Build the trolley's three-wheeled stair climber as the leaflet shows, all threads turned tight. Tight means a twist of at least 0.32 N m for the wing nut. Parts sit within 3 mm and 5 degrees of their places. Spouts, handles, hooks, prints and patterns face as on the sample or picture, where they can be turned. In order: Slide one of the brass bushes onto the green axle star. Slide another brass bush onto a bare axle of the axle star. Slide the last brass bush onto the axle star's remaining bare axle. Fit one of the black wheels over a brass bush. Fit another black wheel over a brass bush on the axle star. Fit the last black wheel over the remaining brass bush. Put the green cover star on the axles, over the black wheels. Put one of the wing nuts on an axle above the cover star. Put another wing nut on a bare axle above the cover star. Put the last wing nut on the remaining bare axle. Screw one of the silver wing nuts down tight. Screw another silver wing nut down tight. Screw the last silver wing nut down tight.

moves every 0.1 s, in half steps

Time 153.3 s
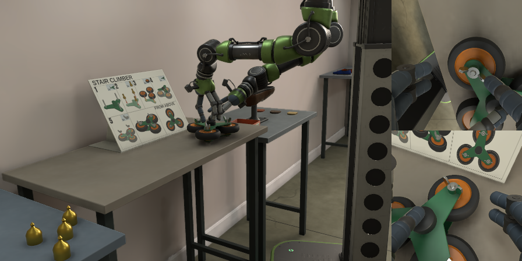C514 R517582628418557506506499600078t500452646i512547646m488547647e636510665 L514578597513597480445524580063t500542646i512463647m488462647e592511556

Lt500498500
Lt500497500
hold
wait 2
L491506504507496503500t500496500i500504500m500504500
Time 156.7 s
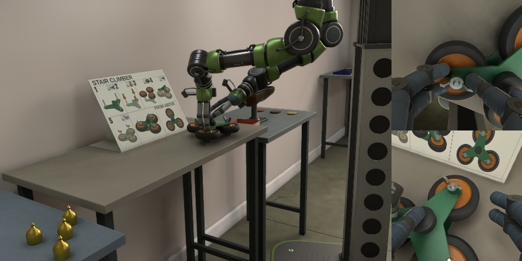C514 R517582628418557506506498600078t500452645i512547646m488547647e636510665 L510585600500600500524500597019t500519646i512483646m488484647e585510557

L494504501500538500500m500494501
L494504501500536500500t500498499
L494502501500532498500
L494502501500524498500m500493502
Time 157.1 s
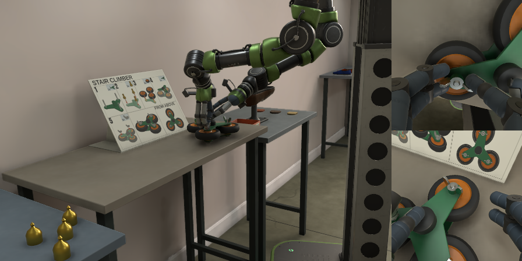C514 R517582628418557506506498600078t500452645i512547646m488547647e636510665 L510585601500600500541500591019t500519645i512483646m488484646e581510558

hold
Lt500497500
Lm500493502
hold
Lt500497499m500493502
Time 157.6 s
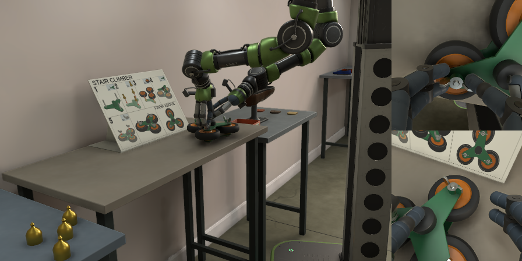C514 R517582628418557506506498600078t500452645i512547646m488547647e636510665 L510585601501600500545500589018t500519646i512483646m488483646e580509559

R508540510514498492500 L496502499t500503499i500495500m500487501
R507530505509498494500 L496502499500500500500t500504499m500486501
R506518503507500495500 L498494500t500504499m500486501
R502506498504500499500 L498478500t500505500m500485502
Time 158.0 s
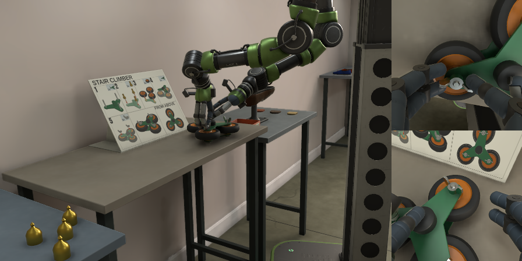C514 R517582628418557505506500600078t500452646i512547646m488547647e637510665 L510585601501600500544500590025t500520645i512479646m488478646e581510558

R500494498504498499500 L500462500501498496500
R500486498505496495500 L506454501502488490500t500503500m500502500
R500478498506492487500 L507458503503478484500t500501500m500508499
R504476499509486475500t500498499 L511468504502470478500t500499500m500509499
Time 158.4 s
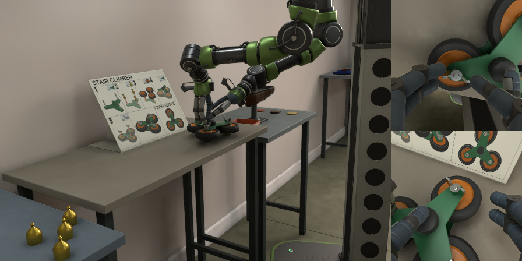C514 R517580627419559504504499600073t500457647i512547646m488547647e637510665 L510579601505600501540497592033t500525645i512478646m488472647e581510558

R506480499510480467500t500495499 L511478504503464474500
R508482501511478461500 L511484504505460472500t500499501
R508484501512478459500 L513488506505460472500
R508486501512478457500 L513490506505460474500
